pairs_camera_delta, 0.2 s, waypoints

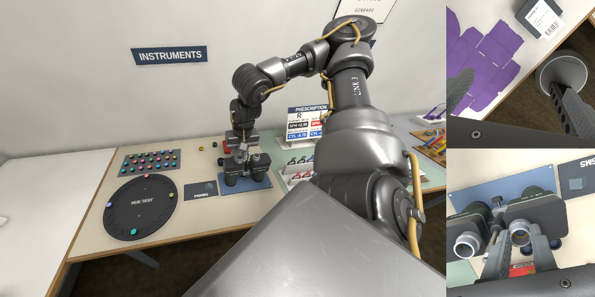R 65 33 586, 0 72 70, -99 10 -11, 24. L -613 254 18, 0 72 70, 78 -44 45, 110. Base. Head -39 44. Camera 1464, 0 -72 -70

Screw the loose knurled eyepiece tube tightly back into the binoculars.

R: position x=+0 y=+1 z=+0 rotation rx=-0.1 ry=+39.6 rz=+38.4 grip=-24 | L: position x=+0 y=+1 z=+0 | base forward=+0 left=+0 turn_left=+0.0
